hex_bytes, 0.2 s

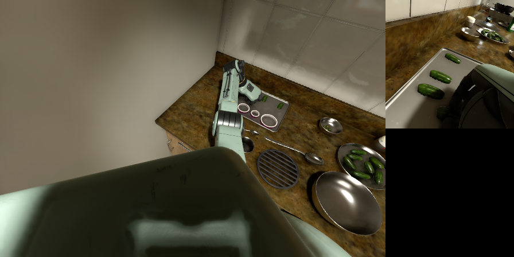R 341 675 633, 16 95 26, 83 1 -56, 8, tips 23 36 128, 24 75 130, 8 52 86, -13 48 76. Base. Head 76 58. Camera 1526, 0 85 53, 100 0 0

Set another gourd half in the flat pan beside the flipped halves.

82A7FC77C800800800FFF8008008007FC7F27FE8008017D28008017DE800800800800800
